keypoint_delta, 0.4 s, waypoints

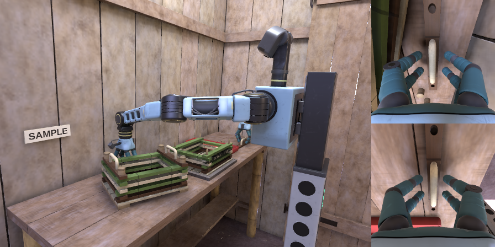R 414 404 1566, 0 100 0, 82 0 -57, 37, tips 19 -27 131, 19 26 131, -19 27 131, -19 -27 131. L -260 404 1023, 0 100 0, -83 0 56, 40, tips 19 28 131, 19 -28 131, -19 -28 131, -19 28 131. Base. Camera 437, 1 19 98, 100 -4 0

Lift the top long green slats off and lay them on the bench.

R472416473496500503503500498i500500500m500501500r500500500 L500364500504500498497500503t500499500i500501500m500500500r500500500 B500500500
